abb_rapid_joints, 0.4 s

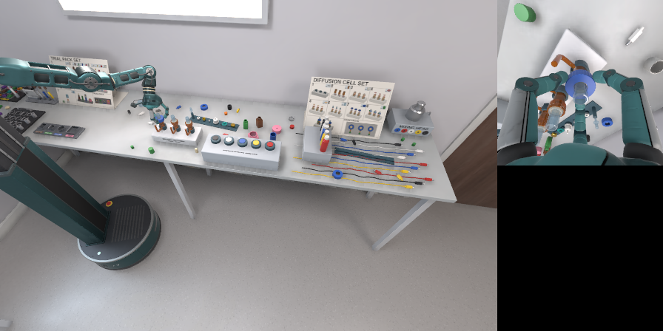R joints -29 52 29 -29 -109 -49, 539 199 126, 0 0 -100, 26 97 0, 45, tips 0 -30 153, 27 16 153, -27 16 152. Torso joints 835. Base. Camera 866 -908 986, 9 61 -79, 98 -18 -3
MoveAbsJ [-29.1,52.4,29.5,-29.0,-109.5,-48.7], vmax, fine, tool0;
g_MoveTo 45.4;
Set_thumb [0.0,-30.4,152.8];
Set_index [27.0,15.6,152.6];
Set_middle [-27.3,15.7,152.2];
Set_torso [835.5];
Set_base [0.0,0.0,0.0];

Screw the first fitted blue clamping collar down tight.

MoveAbsJ [-30.1,47.0,40.8,-34.3,-108.9,-61.6], vmax, fine, tool0;
g_MoveTo 51.3;
Set_thumb [0.0,-33.1,152.7];
Set_index [29.4,16.8,152.6];
Set_middle [-30.2,17.3,152.2];
